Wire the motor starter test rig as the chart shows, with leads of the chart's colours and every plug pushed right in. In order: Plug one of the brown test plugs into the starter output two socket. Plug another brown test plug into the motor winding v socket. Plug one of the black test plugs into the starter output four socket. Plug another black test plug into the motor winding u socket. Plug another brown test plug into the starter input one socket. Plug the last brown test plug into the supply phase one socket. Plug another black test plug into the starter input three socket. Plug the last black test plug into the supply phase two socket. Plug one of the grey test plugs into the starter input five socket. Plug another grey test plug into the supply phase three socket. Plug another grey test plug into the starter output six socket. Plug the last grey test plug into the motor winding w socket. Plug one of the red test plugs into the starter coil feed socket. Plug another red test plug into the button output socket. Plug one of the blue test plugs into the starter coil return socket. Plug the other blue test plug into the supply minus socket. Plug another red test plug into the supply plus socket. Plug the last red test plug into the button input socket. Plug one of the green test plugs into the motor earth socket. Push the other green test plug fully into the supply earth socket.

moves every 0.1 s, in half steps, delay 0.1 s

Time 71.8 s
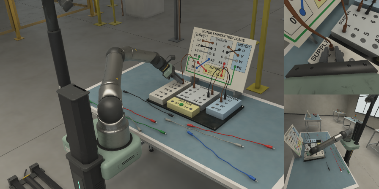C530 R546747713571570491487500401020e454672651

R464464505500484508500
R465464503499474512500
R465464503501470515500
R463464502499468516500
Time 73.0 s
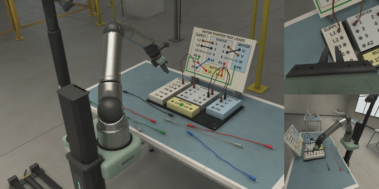C530 R522727710541588523549500413020e459630629

R467502464488466516500
R470504461487466514500
R472506457487466512500
R477506454487466512500
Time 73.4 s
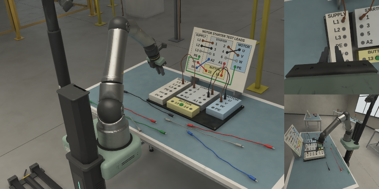C530 R514727703525594524570500428020e467623620

R486504452485466511500
R492502451485466511500
R495502450483466511500
R499500449484466509500
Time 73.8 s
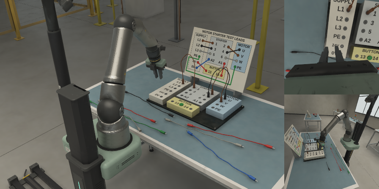C530 R510728692512597519586500449020e474619613

R503500449484466507500
R507500448482468506500
R509500451480468506500
R511500451483466504500
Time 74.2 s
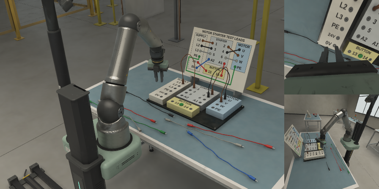C530 R511728681503600509596500473020e480617608

R511502451483466502500
R509504449482466500500
R509506451482466500500
R509508451482466498500
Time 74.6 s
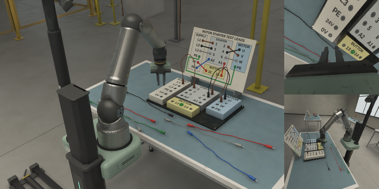C530 R513729670500600495600500499020e482617606

R509514451480468498500
R508518453480468496500
R509524457483466494500
R507530460483466494500
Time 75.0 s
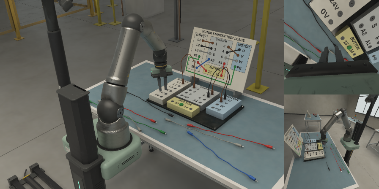C530 R515731659505598482597500524020e483617606

R505536468483466494500
R503540476483468492500
R501536486484468490500
R499530494486470491500
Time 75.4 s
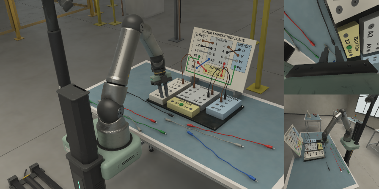C530 R516739652515595472588500548020e482619609

R500522498490478492500
R500514498495486495500
R500506500498494498500
hold
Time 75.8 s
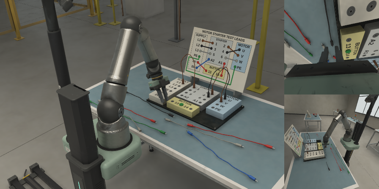C530 R516744651526591468578500563020e480622614

R500500500
hold
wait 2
R511512488491496494506
R522526474484494488500
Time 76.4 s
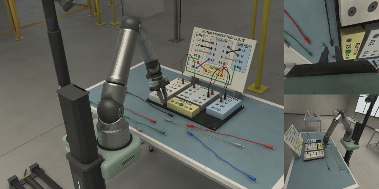C530 R516744651526591468578500563020e480622614

R528544465481494484500
R528556463479492483500
R522556472486494489500
R514548485493498494500
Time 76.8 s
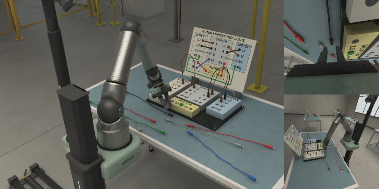C530 R522753644537583458574501567026e480629623

R506532493
R500522498500500498500
hold
hold
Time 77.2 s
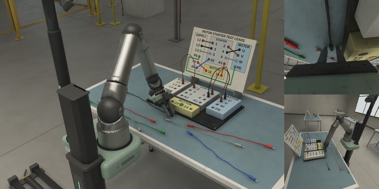C530 R524761642540580456574500567026e480635628

hold
R500500500500500500474
hold
hold
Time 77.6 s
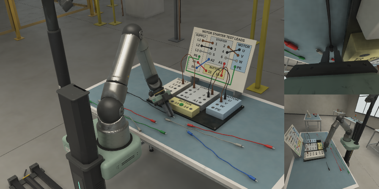C530 R523761642540580456574500568012e480635628

hold
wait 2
R500492502
R500482502502502502500
R502468502509508508500
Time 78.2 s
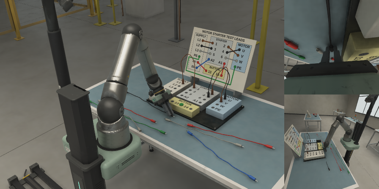C530 R523760642540580456574500567012e480635628

R503454505514514511500
R505446507517520514500
R504444511521524517500
R503442513523524515500
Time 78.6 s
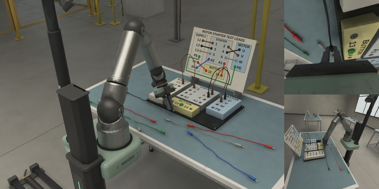C530 R524750643528588461581500558012e483627619

R502444517524524513500
R503448525524524513500
R504454529524524513500
R502462537526524512500
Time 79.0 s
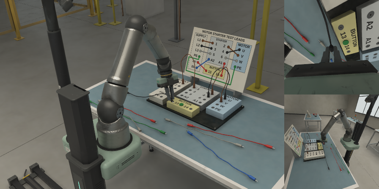C530 R525738648512596475591500542012e486619607

R502472546527524510500
R504482548527524510500
R504488550527524508500
R507492551527524506500
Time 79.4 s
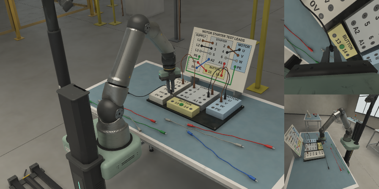C530 R525733658502600493597500525012e489617601

R510496549528524504500
R513498546528524504500
R517494547528524502500
R526492542529524500500
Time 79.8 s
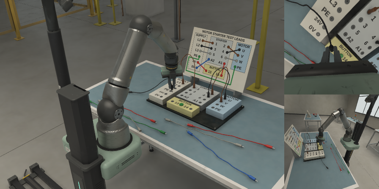C530 R528731668499599513600500506012e491617599

R530492539529524500500
R538492531527524498500
R544492526527524498500
R544492522528524496500
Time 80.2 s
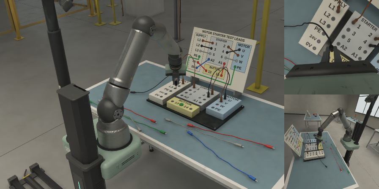C530 R535730676504594533599500488012e495618597

R547496520528524494500
R544500522528524494500
R544504524526524491500
R539510527527524489500
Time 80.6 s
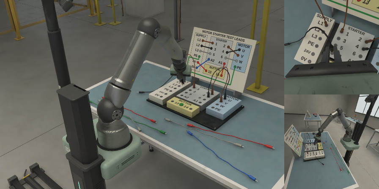C530 R545729681516585550595500470012e500619594

R532514530525524489500
R533520528525524489500
R527526526525524487500
R522530521523524487500
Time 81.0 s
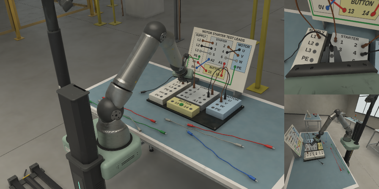C530 R553733687533572561588500453012e506624595

R515532517521522486500e533540517
R508530512515516489500e530538515
R505526505510510494500e520528512
R502516502505504497500e512516509
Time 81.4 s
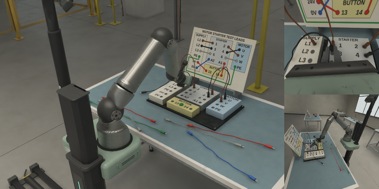C530 R556739691548560564580500441012e513632598

R500512500
hold
hold
hold
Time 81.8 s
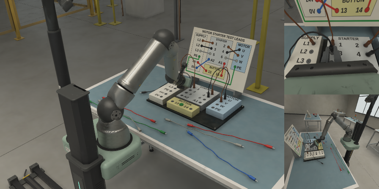C530 R556742691549559564580500440012e515635600

hold
hold
R500504500504500499500
R500508500507500497500
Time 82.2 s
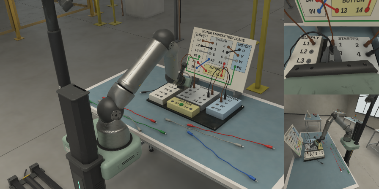C530 R556741691549559565580500440012e515635600

R500510498505500497500
R500510500
R500512500
R500514500
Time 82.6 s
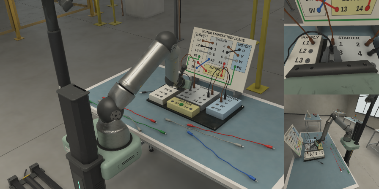C530 R556744691550556566580500440012e517637599

R500514500
R500516500
R500520500
R500522500
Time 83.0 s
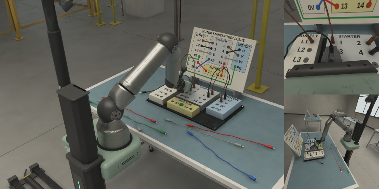C530 R556746691550556566580500440012e519639600

R500524500
R500524500
hold
hold
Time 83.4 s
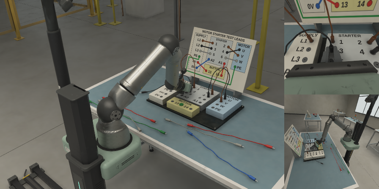C530 R556748691551554567580500440012e520641601

R498512498
R498504498
hold
hold
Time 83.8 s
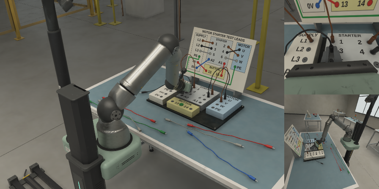C530 R556748691550555566580500440012e520641601

R498504498498500502514
R498504498498500502508
hold
hold
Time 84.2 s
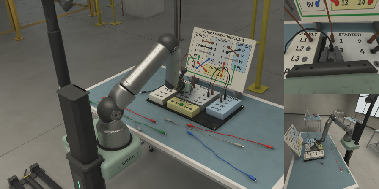C530 R556748690550556566580500440020e519641601

hold
hold
R497494495
R490488488
R483478476
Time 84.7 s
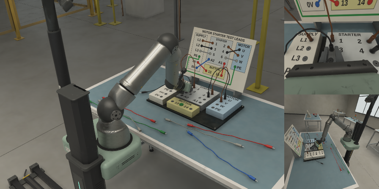C530 R555747690550557566580500440020e519640601

R474470468495500503500
R471464463488496510500
R469464463478492518500
R471462463471492520500
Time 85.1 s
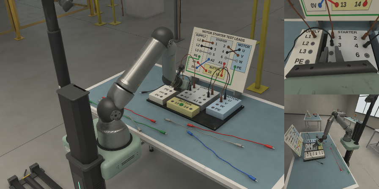C530 R550741682545563563581500441020e514631596

R468462467469494520500
R469464475471496518500
R471468483474496517500
R467470491476496517500
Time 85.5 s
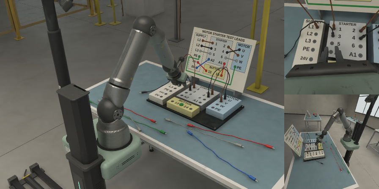C530 R543733676533581549584500445020e495618596

R457476501473500519500e405492549
R451484510469502520500
R448494522467504519500
R450502530467506519500
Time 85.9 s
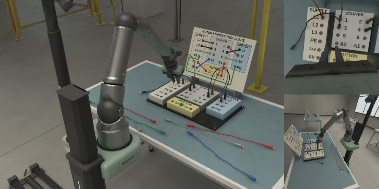C530 R533728677520593532584501445020e476615606

R453506539467510519500
R456508544469512522500
R459506546473516523500
R463506549475518521500
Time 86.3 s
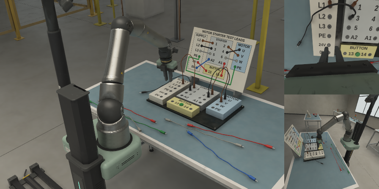C530 R523729685506600508579500439020e469623619

R461504549477522520500
R459504548479524520500
R457504546481526520500
R458508544486528519500
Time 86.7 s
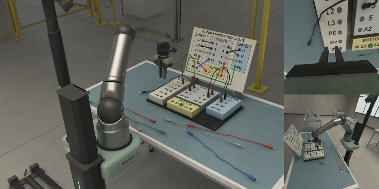C530 R514730696490599491567500426020e471636631

R458508544488532518500
R458510542490534516500
R460518543492534517500
R461524541495534515500
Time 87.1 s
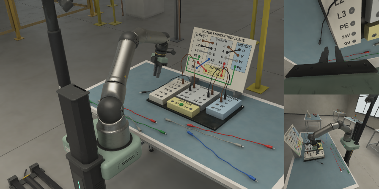C530 R505732705475596486547500412020e474648639

R466532536495536513500
R469536528497536512500
R482538519498534510500
R490534510498532508500
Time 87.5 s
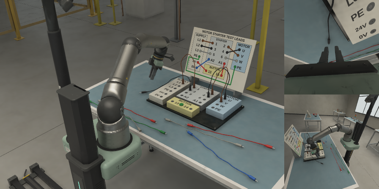C530 R498739712463592492522500402020e477657642

R497526503501524506500
R500514502502516502500e496498501
R500506500
hold
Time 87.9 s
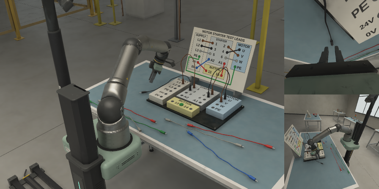C530 R497744713459591498506500400020e477658643

hold
hold
R488508499499498506506
R476518499499498512500
R466534499498496518500
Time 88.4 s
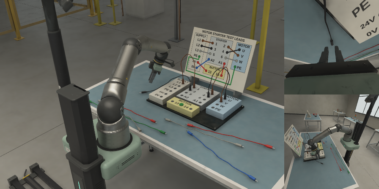C530 R496744713457590497506500400020e477658643

R460542497499494522500
R464548498500494520500
R474546498499494516500
R484542499498496510500
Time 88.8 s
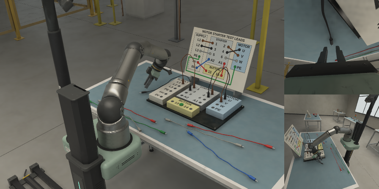C530 R488753713445583495510500400026e480665645

R490534500499500506500
R494522499
R500514500
hold
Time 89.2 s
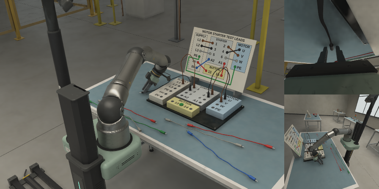C530 R486760713441580493511500401026e482672646

R500502500
hold
hold
R500500500500500500474
hold
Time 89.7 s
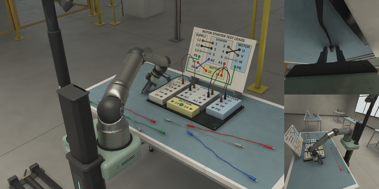C530 R486761713441580493511500401026e482672646

hold
hold
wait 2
R500490500
R500476500501500496500
